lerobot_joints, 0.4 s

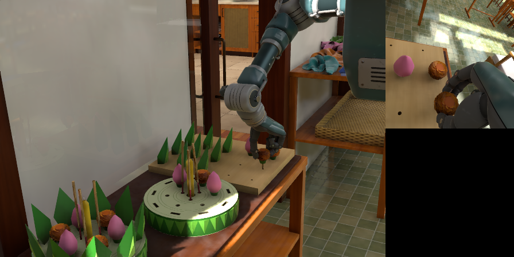R joints 85 37 -127 111 -106 93 24, 385 -222 81, 15 -8 -99, -50 -87 0, 31, tips 15 23 124, 24 68 125, 6 69 125, -10 40 63, -21 40 57. Torso joints 821. Base. Camera -67 937 601, 47 -81 -34, -87 -49 -4
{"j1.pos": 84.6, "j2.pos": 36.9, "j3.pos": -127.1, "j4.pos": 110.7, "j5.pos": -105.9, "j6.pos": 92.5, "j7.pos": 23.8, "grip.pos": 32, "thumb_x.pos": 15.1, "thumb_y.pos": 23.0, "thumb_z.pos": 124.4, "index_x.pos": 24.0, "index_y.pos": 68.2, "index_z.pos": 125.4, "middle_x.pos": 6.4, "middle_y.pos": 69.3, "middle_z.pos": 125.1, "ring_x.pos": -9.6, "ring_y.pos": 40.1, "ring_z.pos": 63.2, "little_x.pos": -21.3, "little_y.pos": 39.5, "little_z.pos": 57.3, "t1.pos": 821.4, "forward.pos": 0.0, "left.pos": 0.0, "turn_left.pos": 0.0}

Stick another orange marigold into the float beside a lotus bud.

{"j1.pos": 89.5, "j2.pos": 31.2, "j3.pos": -118.9, "j4.pos": 112.3, "j5.pos": -92.9, "j6.pos": 100.7, "j7.pos": 30.1, "grip.pos": 16, "thumb_x.pos": 15.6, "thumb_y.pos": 27.3, "thumb_z.pos": 123.8, "index_x.pos": 23.6, "index_y.pos": 65.1, "index_z.pos": 124.7, "middle_x.pos": 6.4, "middle_y.pos": 66.5, "middle_z.pos": 124.1, "ring_x.pos": -9.6, "ring_y.pos": 41.1, "ring_z.pos": 61.2, "little_x.pos": -21.3, "little_y.pos": 40.6, "little_z.pos": 55.3, "t1.pos": 821.4, "forward.pos": 0.0, "left.pos": 0.0, "turn_left.pos": 0.0}
